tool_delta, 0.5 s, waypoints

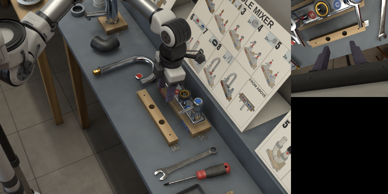R 63 961 815, -8 99 -6, 36 -3 -93, 48. Base. Camera 1108, 0 77 64, 100 0 0

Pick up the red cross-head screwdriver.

R556701523502527508500 B500500500
